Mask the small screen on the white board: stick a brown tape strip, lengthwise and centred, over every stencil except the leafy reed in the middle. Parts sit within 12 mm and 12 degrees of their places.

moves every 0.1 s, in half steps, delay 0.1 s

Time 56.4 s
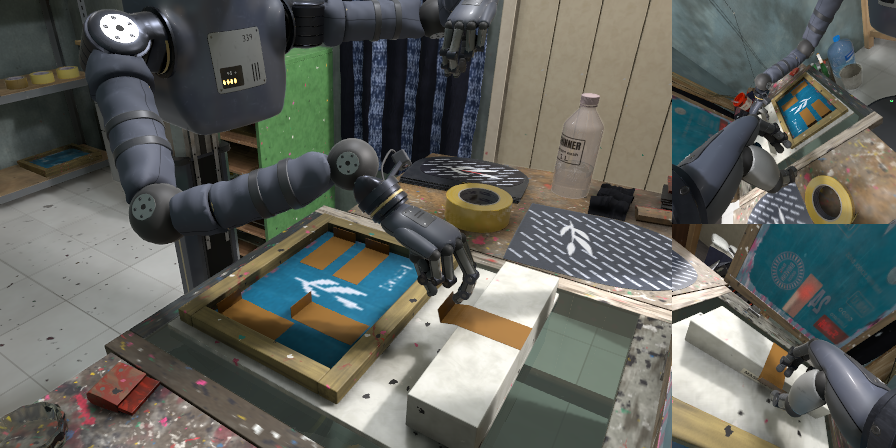C529 R537606403521597485579475444028t515525624i524568625m506568625r490540566l478540559e430588430 L556549503500600500558500581028t515475624i524432625m506432625r490460566l479461559e559537588

R507526495m500495500
R506516496t500504500i500495500m500495500
R503508499t500504500i500495500m500495500
Ri500495500m500495500
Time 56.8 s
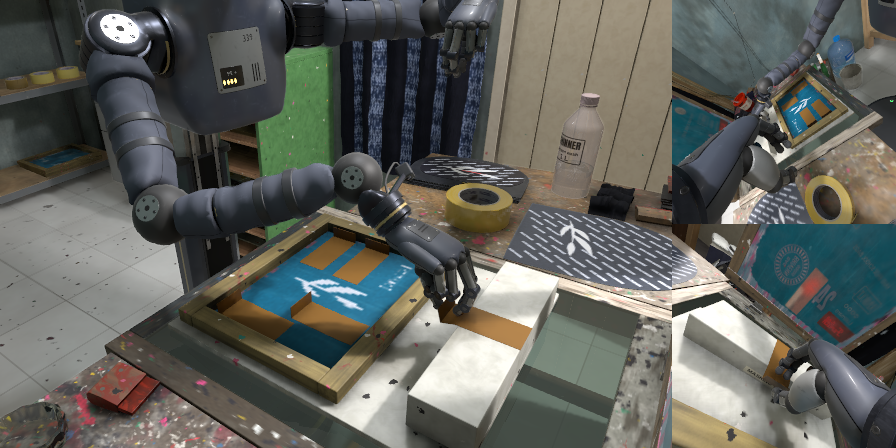C529 R538611402521597485579475445018t515530624i524563625m506563625r490540566l478540559e431589431 L556549502500600500558500581028t515475624i524432625m506432625r490460566l479461559e559537588

Rt500504500i500495500m500495500
Rt500504500i500495500m500495500
Rt500504500i500495500m500495500
Rt499500500i500494500m500495500
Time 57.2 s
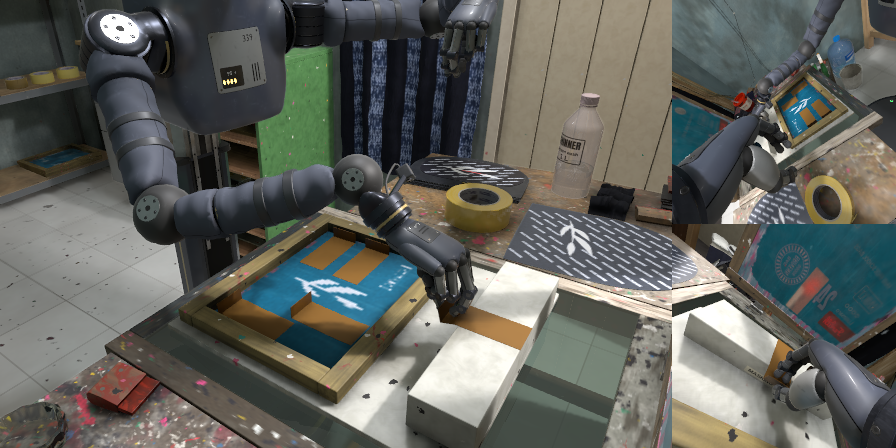C529 R538611402521597485579475445007t515534624i524557626m506557626r490540566l478540559e431589431 L556549503500600500558500581028t515475624i524432625m506432625r490460566l479461559e559537588

Rt500502499i499499499m500499499
Rt500507498i499498499m500498499r500500499l501500499
R501494498503500504500t501512496i498497498m500497497r500500497l501500497
R502488496506500510500t501514495i499496498m500496497
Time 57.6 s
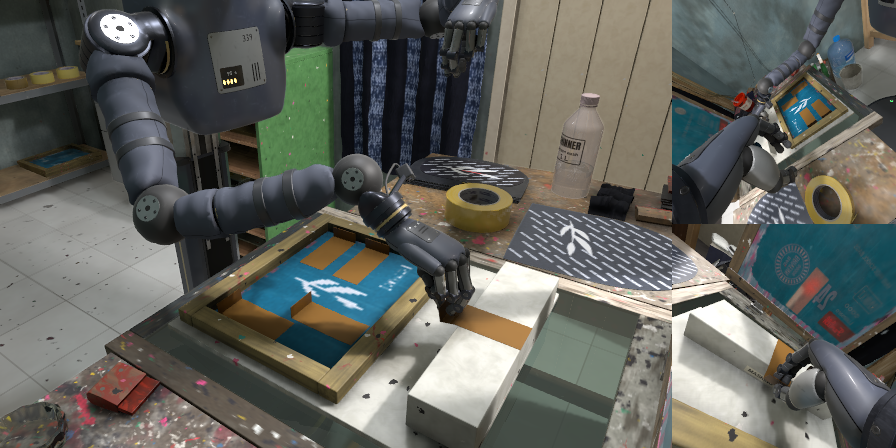C529 R538611402521597485579475444002t515536624i523553625m506553625r490540566l478540559e431589431 L556549503500600500558500581028t515475624i524432625m506432625r490460566l479461559e559537588

R508482493512500517500r500500497
R513476491516500523500t501510497i499495498m499495498r500500497l500500498
R519466489516500523500i499494498l500500498
R523460484514500518500r500500497l500501498
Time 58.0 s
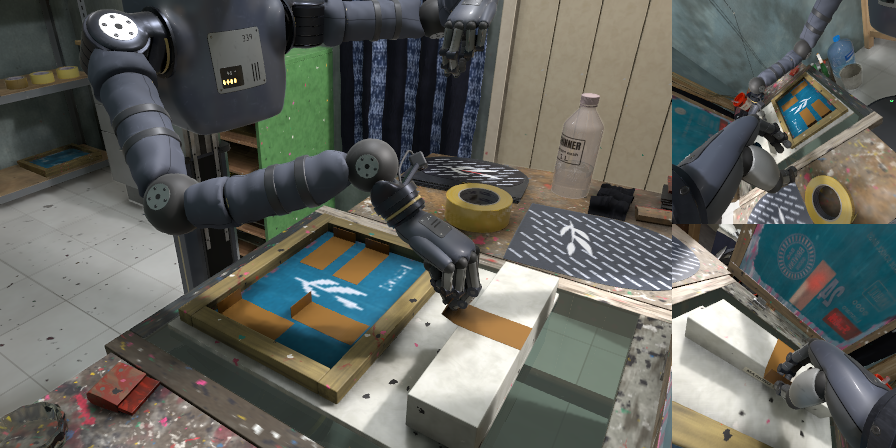C529 R539607401509599494581489443000t516540623i523553625m506553624r490540562l479540556e438582430 L556549503500600500558500581028t515475624i524432625m506432625r490460566l479461559e559537588

R527456482508500511500r500501497l501501498
R527450482
R520438485t501510496m500494497r500501497l500501498
R512430493
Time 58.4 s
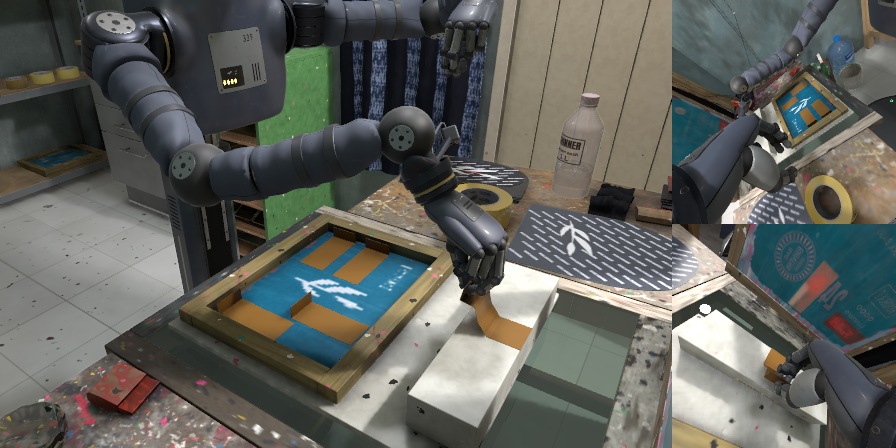C529 R545598397500600500582500442000t516540623i523552625m505552625r490541559l479541554e449570429 L556549502500600500558500581028t515475624i524432625m506432625r490460566l479461559e559537588

R506440496e511460490
R501458498i498494498r499501499l500501498e508474493
R499478497e504488497
hold
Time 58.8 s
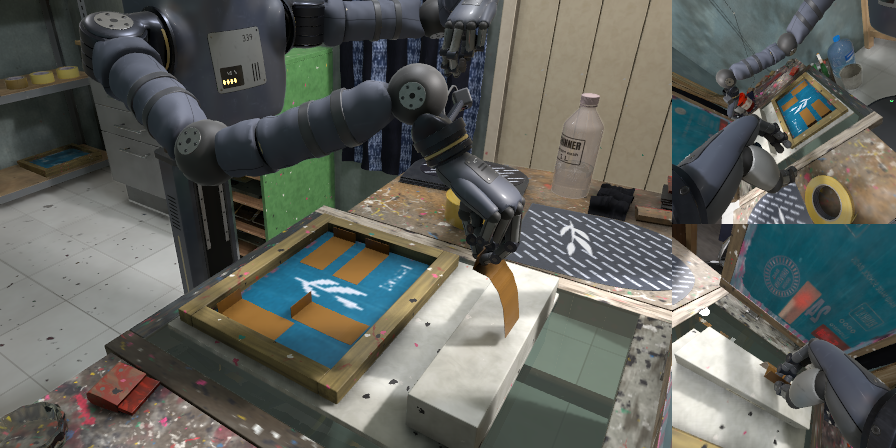C529 R546585396500600500582500442000t516540623i523552625m506552624r490541557l478542552e452562428 L556549503500600500558500581028t515475624i524432625m506432625r490460566l479461559e559537588

R500500500
hold
hold
R497500505500504500500
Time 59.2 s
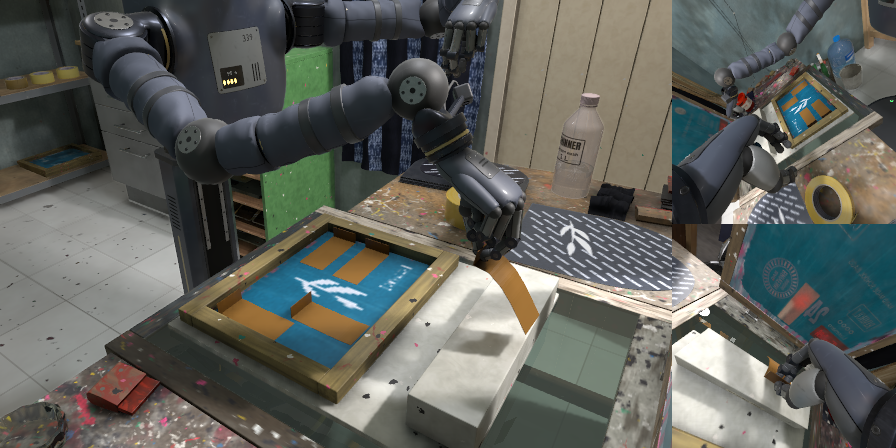C529 R547584396500600500582500442000t516540623i523552625m506551624r490542556l478542551e453562428 L556549503500600500558500581028t515475624i524432625m506432625r490460566l479461559e559537588

R495502511500510500500
R490504522500518500500
R483508530500528500500
R482508538500534500500
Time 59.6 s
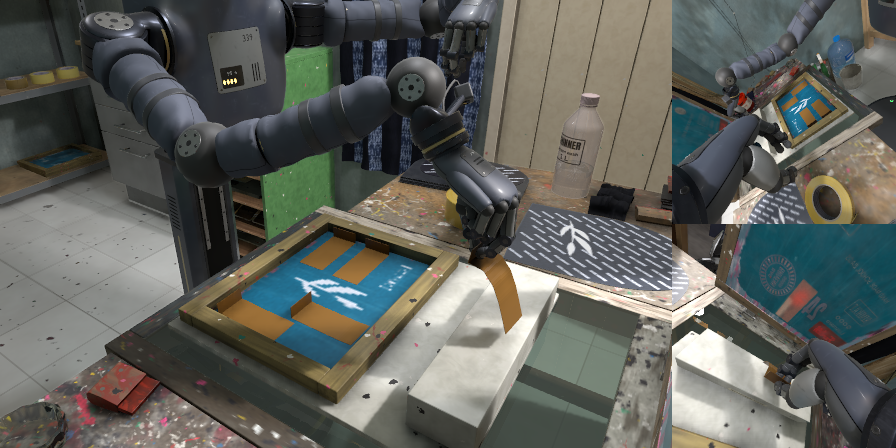C529 R545585399500600500577500436000t516540623i523552625m506551624r490542556l478542551e452564428 L556549502500600500558500581028t515475624i524432625m506432625r490460566l479461559e559537588

R480508541499536502500
R480508541501536503500
R482510542502536501500
R482508542500536500500t500510497i499494497m500496498r500501499
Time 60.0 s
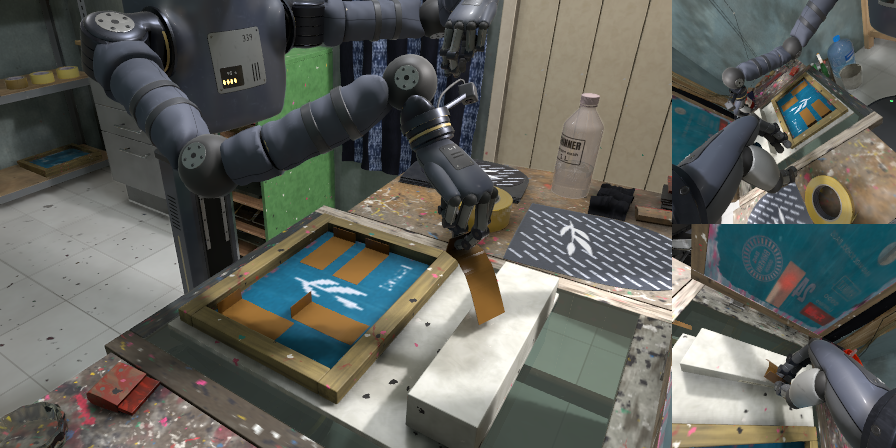C529 R541587407500600500557500418000t516540623i523552625m506551624r490542556l478542551e452569431 L556549503500600500558500581028t515475624i524432625m506432625r490460566l479461559e559537588

R480508541499536502500
R480508541499536502500
R480508541502536501500
R482508542502536501500
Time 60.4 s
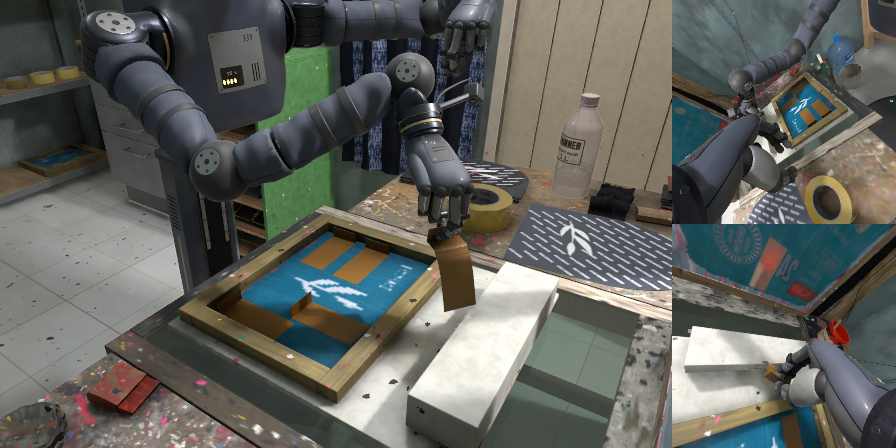C529 R537589417500600500532499405000t515540624i523552624m506551624r490543556l478542550e455573436 L556549503500600500558500581028t515475624i524432625m506432625r490460566l479461559e559537588

R486506542500534500500e515496514
R500498538498520499500e503444466
R493502519499514502500e491402431
R481508502503518504500e490426451
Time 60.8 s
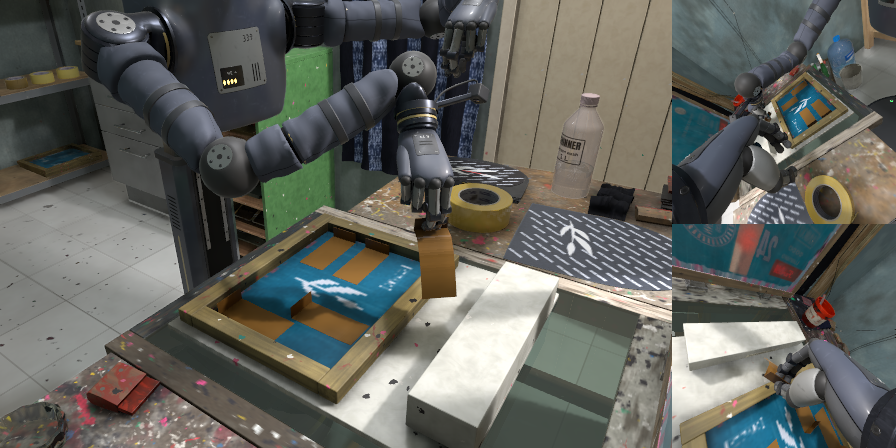C529 R535590426502600499510499401000t515540624i523552624m506551624r490543556l478542550e457570437 L556549503500600500558500581028t515475624i524432625m506432625r490460566l479461559e559537588

R484506506504516502500e500472487
R491502514502512501500e505484498
R494502517502512501500e507470495
R490506526502522501500e511444492
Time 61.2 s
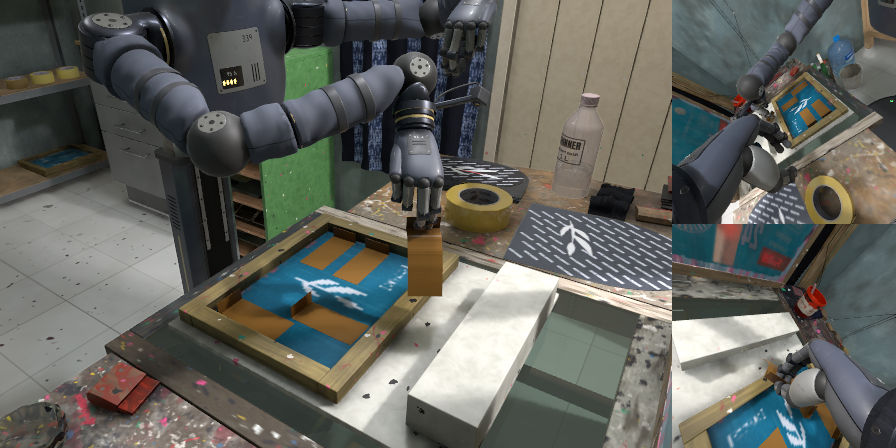C529 R531591428500600500498500400000t515540624i523552624m506551624r490543556l478542550e457559430 L556549502500600500558500581028t515475624i524432625m506432625r490460566l479461559e559538588

R483508536500532500500e517430497
R479506539500536500500e522432506
R481508540502536501500e523442513
R484514539502536501500e525460521
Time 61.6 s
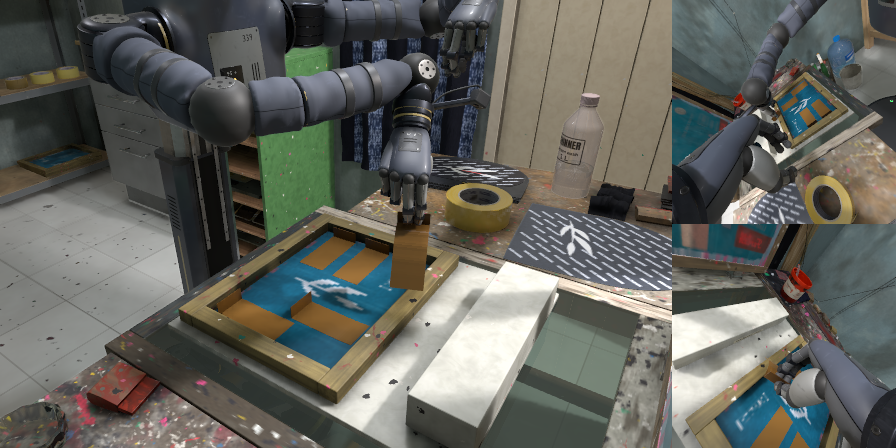C529 R528593435500600500477500403000t515540624i523552624m506551624r490543556l478542550e460546430 L556549502500600500558500581028t515475624i524432625m506432625r490460566l479461559e559537588

R487522536500536500500e527478526
R494534530500534500500e525498527
R502546528502528501500
R510550525502518501500
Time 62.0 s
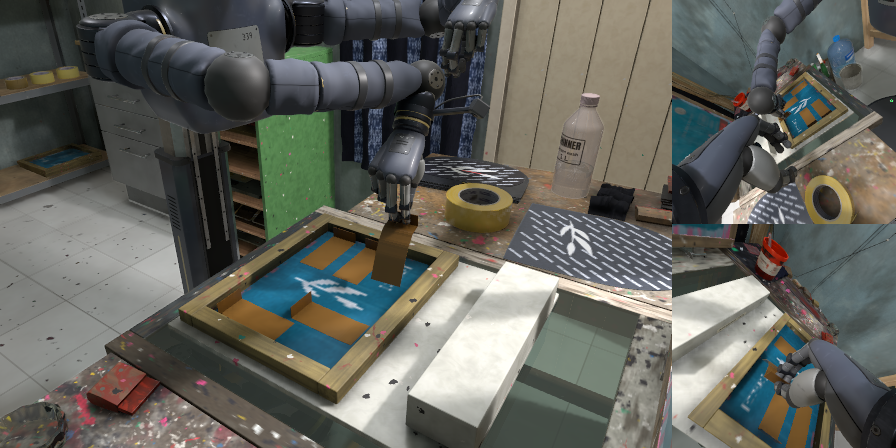C529 R525598443500600500451500413000t515540624i523552624m506551624r490543556l478542550e465541435 L556549503500600500558500581028t515475624i524432625m506432625r490460566l479461559e559538588

R512546521500510500500
R510534516
R506518510
R502508505
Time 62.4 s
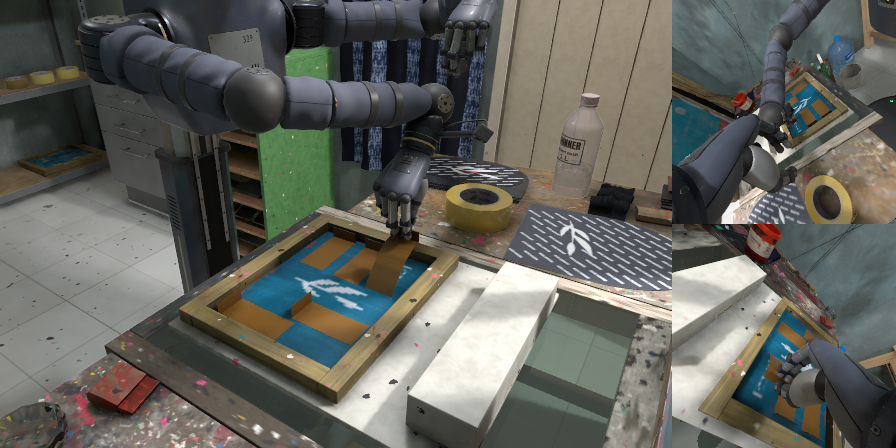C529 R528608448500600500443500418000t515540624i523552624m506551624r490543556l478542550e469547441 L556549503500600500558500581028t515475624i524432625m506432625r490460566l479461559e559538588

hold
R500500500
hold
R500500500
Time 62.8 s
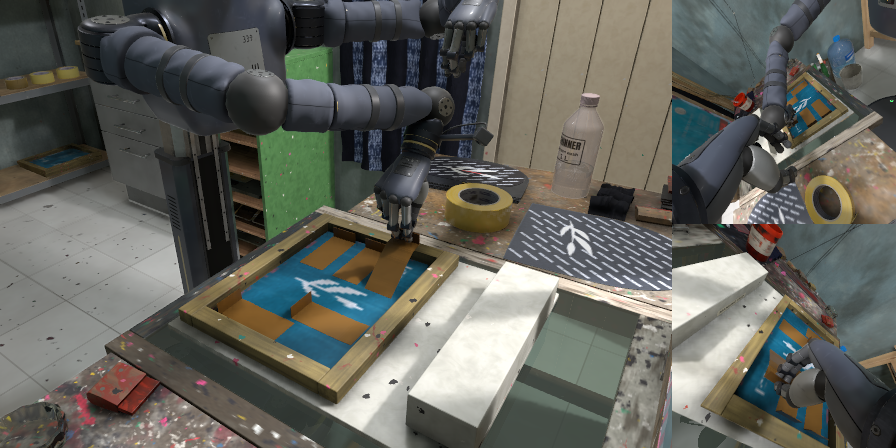C529 R528609448500600500443500418000t515540624i523552624m506551624r490543556l478542550e469548442 L556549502500600500558500581028t515475624i524432625m506432625r490460566l479461559e559538588

R502504501
R503510504
R505520509
R508528511500502500500
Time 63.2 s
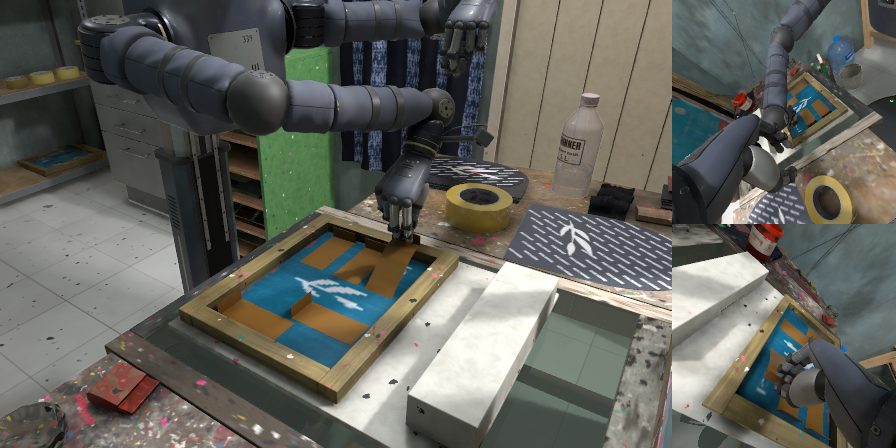C529 R529610449500600500443500418000t515540624i523552624m506551624r490543556l478542550e470549443 L556549503500600500558500581028t515475624i524432625m506432625r490460566l479461559e559538588

R508532511
R506530510
R504522506
R501512503
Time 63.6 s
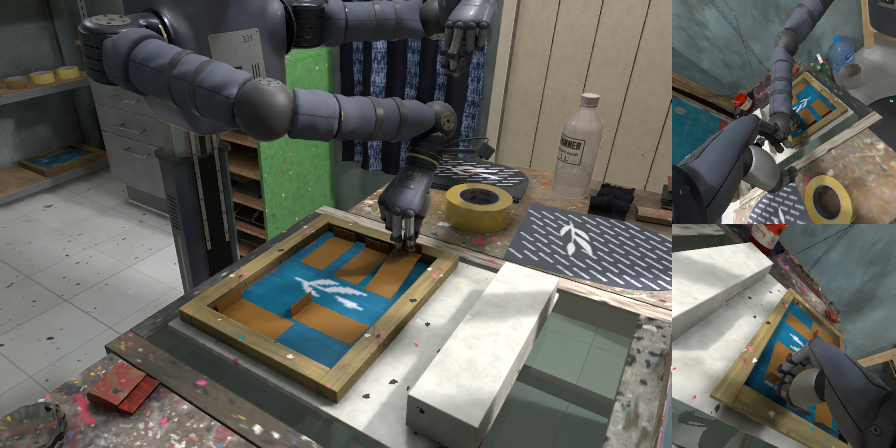C529 R530616451500600500442500418000t515540624i523552624m506551624r490543556l478542550e471553447 L556549503500600500558500581028t515475624i524432625m506432625r490460566l479461559e559538588

R500504500
hold
hold
R500498500t500505498i500497499m500497499
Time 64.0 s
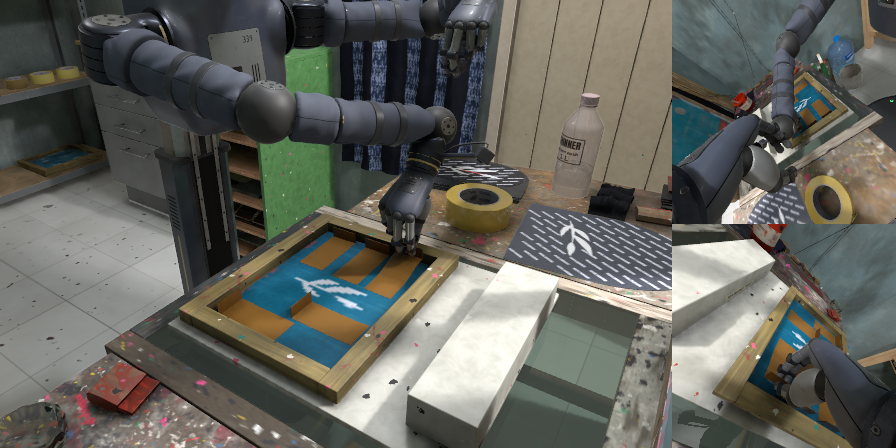C529 R531618451500600500443500418000t515540624i523552624m506551624r490543556l478542550e472554448 L556549503500600500558500581028t515475624i524432625m506432625r490460566l479461559e559538588

R500494500t499500500i500499500m500499500
R498488499t500498500i500502500m500502500e502484496
R498482499t500497500i500503500m500503500e500484496
R498478499t500497500i500504500m500504500
